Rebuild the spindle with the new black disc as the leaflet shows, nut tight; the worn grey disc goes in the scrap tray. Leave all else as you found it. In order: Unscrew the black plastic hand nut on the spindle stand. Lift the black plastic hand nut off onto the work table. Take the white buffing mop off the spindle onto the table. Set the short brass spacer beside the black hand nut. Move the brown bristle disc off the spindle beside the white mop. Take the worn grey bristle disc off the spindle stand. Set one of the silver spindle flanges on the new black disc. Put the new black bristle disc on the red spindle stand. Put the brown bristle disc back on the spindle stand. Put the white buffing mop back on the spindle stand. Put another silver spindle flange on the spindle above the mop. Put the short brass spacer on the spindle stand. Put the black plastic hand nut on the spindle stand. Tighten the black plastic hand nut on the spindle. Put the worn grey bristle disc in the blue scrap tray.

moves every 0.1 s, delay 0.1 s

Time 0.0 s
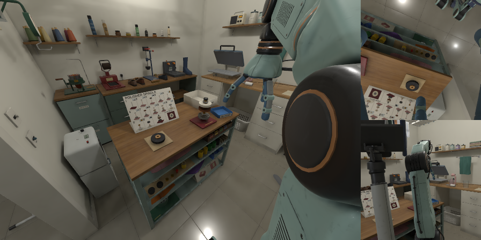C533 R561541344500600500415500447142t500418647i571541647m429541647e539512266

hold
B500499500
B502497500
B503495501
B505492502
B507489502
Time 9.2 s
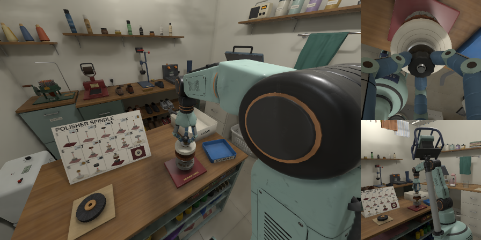C533 R506593359500600500591500541029t500479646i519511646m480511646e535515277

R501499500500446500500t500532480i462477468m538479469
R501499500500448500500t500527485i468480476m533482477
R501499500500468500500t500529482i465478472m536481473
R500499500500488500500t500533479i462477467m539479468
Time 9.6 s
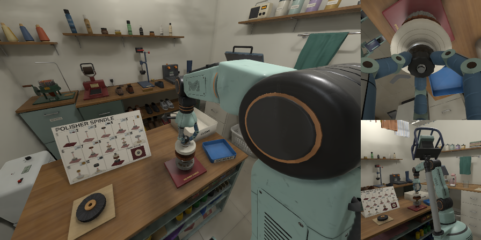C533 R506593359500600500541500591029t500479646i519511646m480511646e535515277

Rt500534478i460476465m540478466
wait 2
Rt500529483i465479472m536481473
R501499501t500525487i470482479m530484480
R501498501
Rt500527485i468481476m532483477
Rt500530482i464479472m536481473
Rt500533479i461477467m539479468
Rt500534478i460477465m540478466
R500498501500488500500
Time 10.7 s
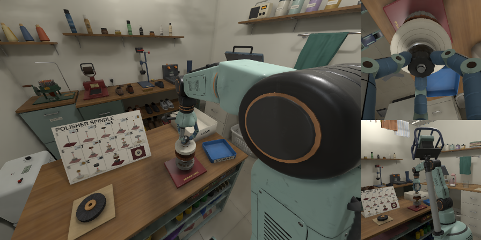C533 R507593359500600500537500593029t500478646i519511646m480511646e535515277

R500498501500466500500
R500498501500451500500
R500498501500447500500
R500498501500445500500
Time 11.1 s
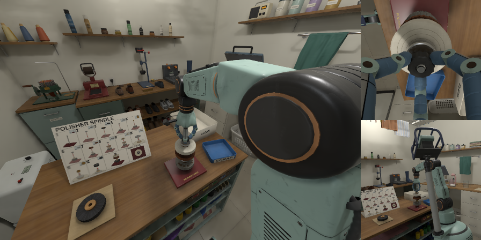C533 R506593359500600500496500600028t500479646i519511646m480511645e535515278

R500498501500445501500
R500498501500445501500
R500498501500445500500
R500498501500445500500
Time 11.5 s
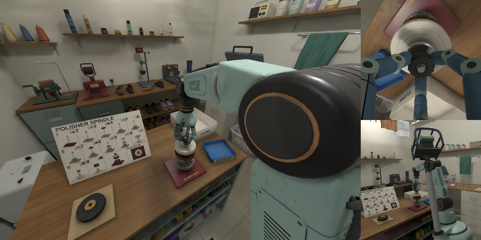C533 R507593359499600500425500567028t500479646i519511646m480511645e535515278

R500498501500445500500
R499498501500445500500
R499498500500445500500
R499498500500446500500
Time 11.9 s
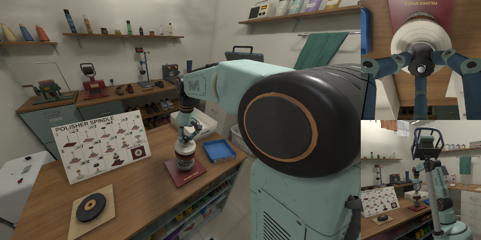C533 R507593359500600500400500491028t500479646i519511646m480511645e535515278

R499498500500447501500
R500498500500446501500
R500498500500445500500
R499498500500446500500t500518491i477486486m524488486
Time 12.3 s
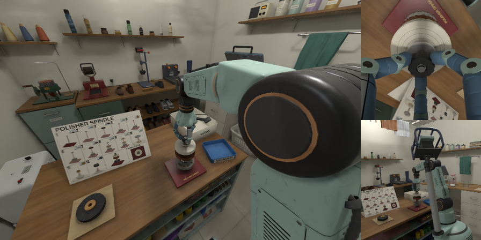C533 R507593359500600500438500422028t500479645i519511646m480511645e535515278

R499498500500447500500t500499500i500499500m501500500
R500498500500459500500t500498500i502501500m498501500
R500499500500479500500t500496500i503502500m497501500
Rt500495500i505503500m496503500
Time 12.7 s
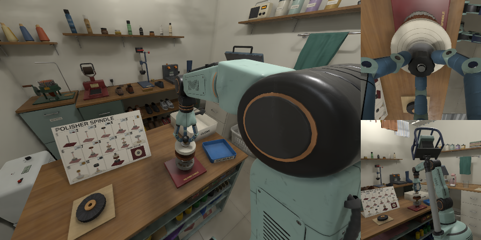C533 R506592359500600500507500400033t500476646i521512647m478512646e535515278

Rt500494500i505503500m495503500
Ri503502500m497502500
hold
hold
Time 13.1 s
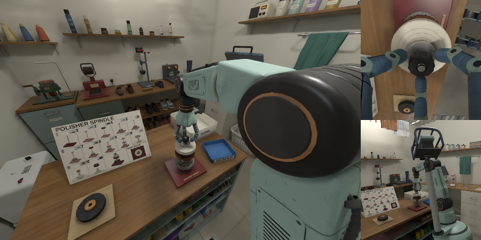C533 R506592359500600500512500401045t500470646i526515646m474515646e535515278

R500501499
hold
hold
hold
R500500500500523500500
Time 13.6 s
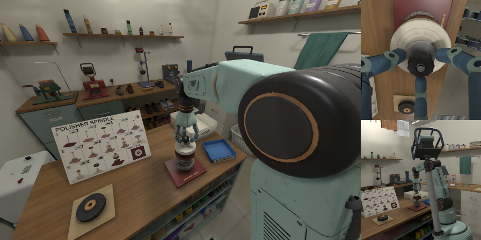C533 R506593359500600500512500401045t500470646i526515646m474515646e535515278

R500500500500547500500
R500500500500555500500
R501500500500555500500
R501500500500556499500
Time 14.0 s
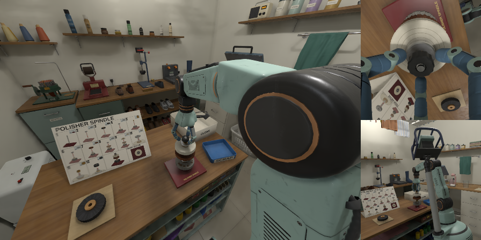C533 R506593359500600500449500414045t500470646i526515646m474515646e535515278

R500500500500556499500
R499500501500555500500
R500500500500555500500
R500500500500555500500
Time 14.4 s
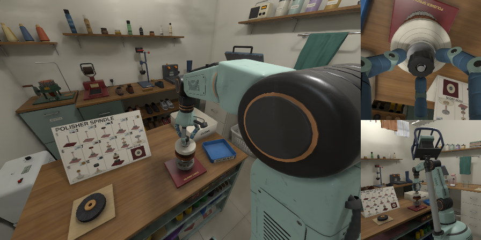C533 R507592359500600500402500480045t500470646i526515646m474515646e535515278

R500500500500555500500
R500500500500555500500
R500500500500556500500
R500500500500556500500
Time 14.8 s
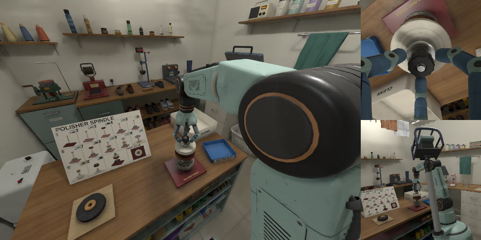C533 R507593359500600500419500559045t500470646i526515646m474515646e535515278

R501500500500556500500
R501500500500555500500
R500500500500556500500
R500500500500555500500
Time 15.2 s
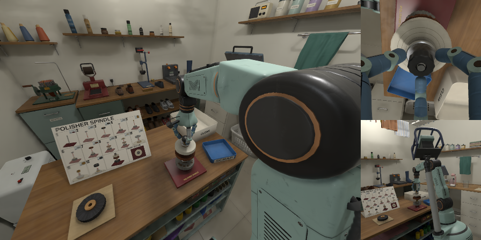C533 R507592359500600500490500599045t500470646i526515646m474515646e535515277

R500500500500555500500
R500500500500555500500
R500500500500556500500
R500500500500556500500
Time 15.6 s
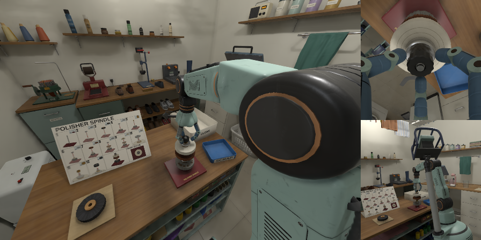C533 R507592359500600500567500574045t500470646i526515646m474515646e535515277

R500500500500555500500
R500500500500555499500
R500500500500555499500
R500500500500555500500
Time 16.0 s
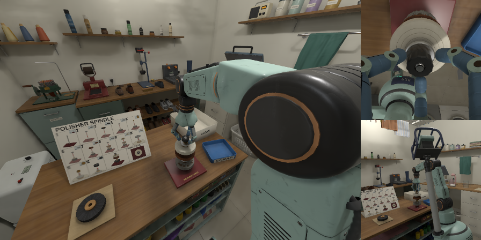C533 R507593359500600500600500501045t500470646i526515646m474515646e535515278

R500500500500556500500t500503500i496498500m503498500
R500500500500555500500
R500500500500551500500t500503501m503498501
R500500500500533500500t500503501i496497500m503498501
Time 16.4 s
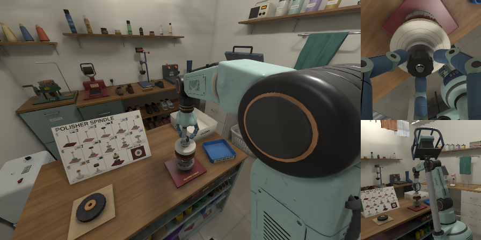C533 R507593359500600500568500427039t500472646i523514646m476514646e535515278

Rt500504500i496497500m504498500
Rt500505500m505497500
Rt500505500i496498500m501500500
R500500500500496500500t500508497i489494495m512493495
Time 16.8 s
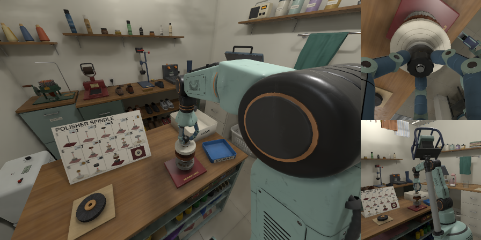C533 R507592359500600500553500415033t500476647i520512647m478513647e535515278

R500500500500477500500t500522489i473484483m528484482
R500500500500456500500t500531481i463478470m539478469
R500500500500446500500t500527485i468481476m535480475
R500499500500445500500t500529482i465479472m537479471
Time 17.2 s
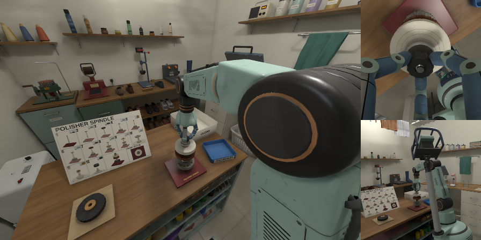C533 R507593359500600500584500446029t500478646i518511646m480512646e535515278

R501499499500445500500t500532479i462478467m540477466
R501499499500444500500t500534478i461477465m541476464
R501499499500445501500
R501499499500445501500t500533478
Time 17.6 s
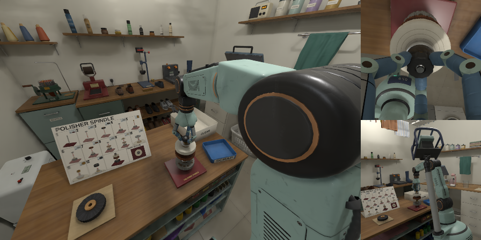C533 R507593359500600500597500525028t500478646i518511646m480512646e535515278

R502499500500444500500
R502499500500444500500
R502499500500444500500
R502499500500445500500
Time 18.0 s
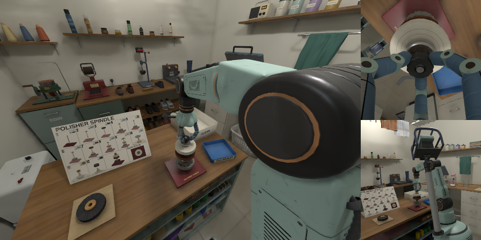C533 R507593359500600500546500589028t500478646i518510646m480512646e535515278

R502499500500444500500
R502499500499445500500
R502499500499445500500
R502499501500444500500
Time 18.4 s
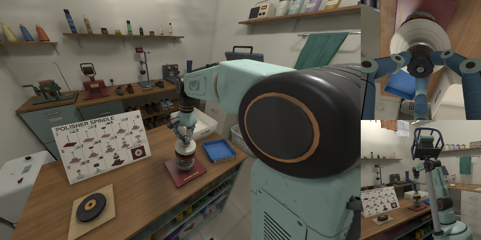C533 R506593359500600500465500594028t500478645i518510646m481512646e535515278

R502499501500445500500
R502499501500445500500
R502499501500444500500
R502499501500445500500
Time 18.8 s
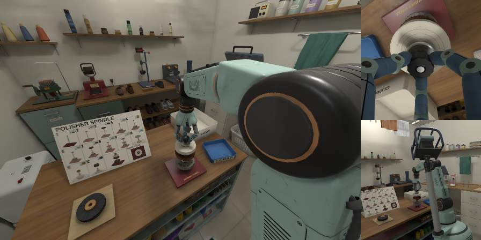C533 R507593359500600500407500537028t500478645i518510646m481512646e535515278

R501499502500445500500
R501499502500444500500
R501499502500445500500t500533479m539475465
R501499502501445500500
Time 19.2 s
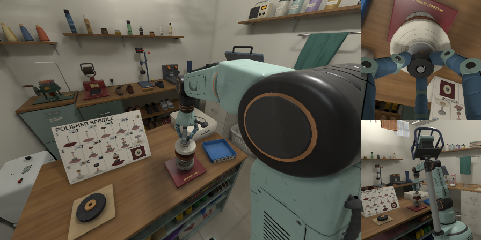C533 R507593359500600499410499456028t500478645i518511646m481512646e535515278

R501499501501445500500
R500499501500445500500t500526486i467481476m532479477
R500499501500445500500t500509496i488493494m513492494
R500499501501448500500t500499500i501500500m500501500
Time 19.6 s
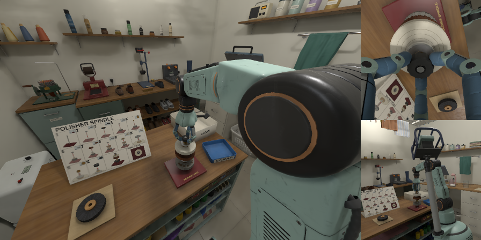C533 R507592359500600499472499404029t500478645i518511646m480512646e535515278

R500499501501467500500t500497500i503501500m498502500
Rt500496500i504502500m497503500
Rt500494500i507503500m496503500
R500500500500500500500t500495501m496502500
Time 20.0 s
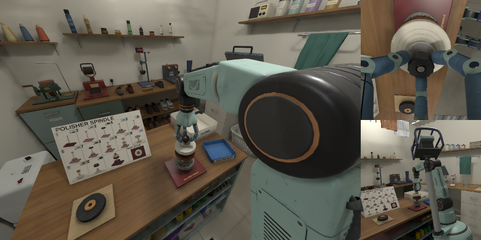C533 R507592359500600500511500401037t500474646i522513646m477514646e535515278

hold
R500500500500504500500i501501500m499500500
R500500500500523500500
R500500500500544500500
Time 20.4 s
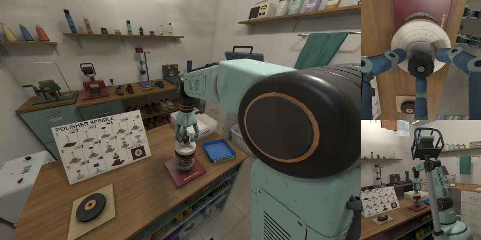C533 R507592359500600500505500400046t500470646i526516646m473516646e535515278

R500500500500554500500
R500500500500555500500
R500500499500555500500
R500500499500555500500
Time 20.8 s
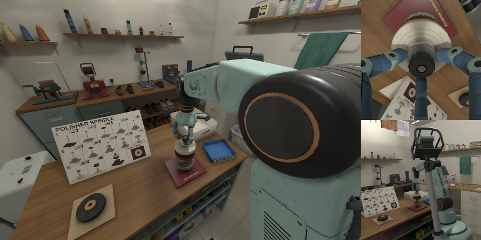C533 R507592359500600500432500427045t500470646i526516646m473516646e535515278

R500500500500556500500
R500500500499556500500
R500500500499555500500
R500500500500555499500
